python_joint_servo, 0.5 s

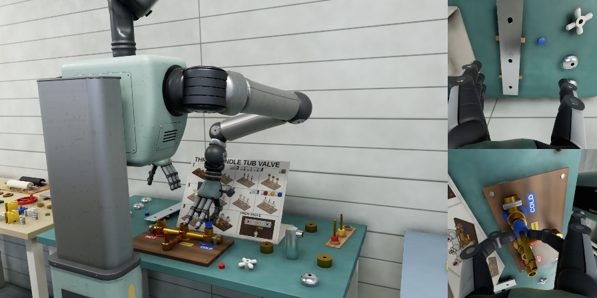R joints 80 29 -109 121 -70 -8 8, 312 -85 89, -21 7 -98, -97 13 22, 18, tips 0 -20 129, 23 87 141, 0 15 131, -23 89 140. L joints 89 45 -105 95 -74 -3 45, 537 269 135, 1 0 -100, 8 100 0, 126, tips 0 75 145, 23 -75 146, 0 -74 147, -23 -75 147. Torso joints 824. Base. Camera -732 -697 545, 88 45 -17, 45 -89 -4
right.servo_j([1.397, 0.499, -1.898, 2.108, -1.220, -0.132, 0.132])
right.gripper.move(0.018)
right.move_thumb(0.000, -0.020, 0.129)
right.move_index(0.023, 0.087, 0.141)
right.move_middle(0.000, 0.015, 0.131)
right.move_ring(-0.023, 0.089, 0.140)
left.servo_j([1.545, 0.784, -1.828, 1.659, -1.290, -0.054, 0.788])
left.gripper.move(0.126)
left.move_thumb(0.000, 0.075, 0.145)
left.move_index(0.023, -0.075, 0.146)
left.move_middle(0.000, -0.074, 0.147)
left.move_ring(-0.023, -0.075, 0.147)
torso.move(0.824)
base.move(0.000, 0.000, 0.000)

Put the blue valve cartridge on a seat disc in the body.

right.servo_j([1.386, 0.501, -1.905, 2.095, -1.211, -0.142, 0.115])
right.gripper.move(0.003)
right.move_thumb(0.000, -0.017, 0.128)
right.move_index(0.023, 0.091, 0.139)
right.move_middle(0.000, 0.009, 0.128)
right.move_ring(-0.023, 0.090, 0.139)
left.servo_j([1.545, 0.783, -1.827, 1.659, -1.291, -0.054, 0.789])
left.move_index(0.023, -0.074, 0.146)
left.move_ring(-0.023, -0.074, 0.147)
